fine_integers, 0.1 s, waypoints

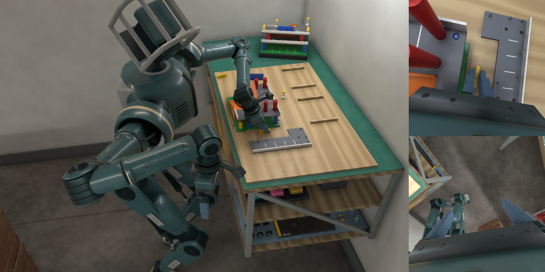R 287 -385 257, 0 0 -100, 0 -100 0, 110. L 403 198 32, 45 14 -88, 29 -96 -1, 11. Base. Camera 446 -1041 1071, -18 73 -66, 98 21 -4
28731,-38504,25718,-31411,-1,0,11000,40258,19839,3152,-29449,-4264,-7383,1067,0,0,0

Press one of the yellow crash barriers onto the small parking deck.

28730,-38492,25685,-31411,-1,1,11000,40220,19817,3268,-29493,-4247,-7267,7,-18,-2,-2
